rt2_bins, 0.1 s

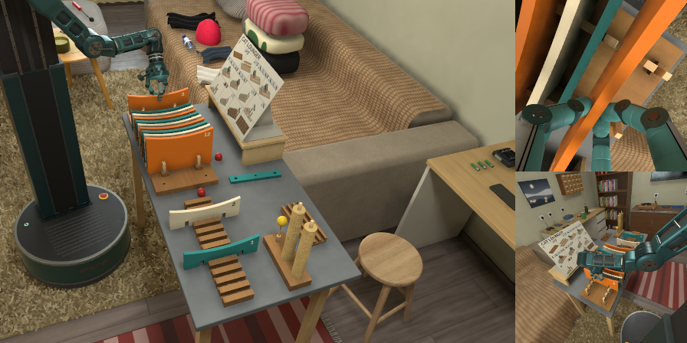R 120 431 926, 2 -1 -100, -97 23 -2, 5, tips 0 -19 153, 6 4 148, -6 3 151. Base. Camera 1639 -324 2014, -55 51 -66, 60 80 11

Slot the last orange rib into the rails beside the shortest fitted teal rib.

0 128 128 124 128 128 128 241 128 128 128 128 128 128 128 128 128 128 128 128
